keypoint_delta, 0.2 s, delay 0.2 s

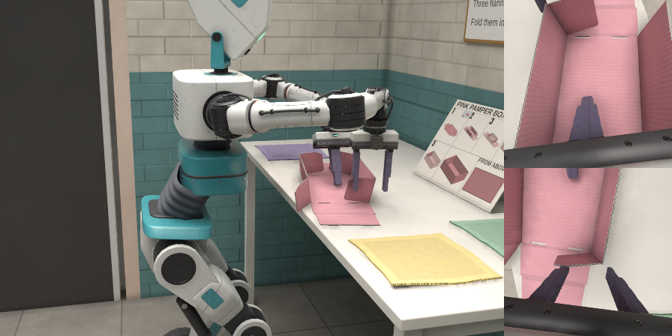R 350 472 1494, 0 100 0, 100 0 1, 75. L 287 518 1686, 10 90 -42, -98 1 -21, 0. Base. Camera 536, 0 27 96, 100 -1 0

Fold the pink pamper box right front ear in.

R490450494505497499484501499 L500506500495502502504502504 B500500500
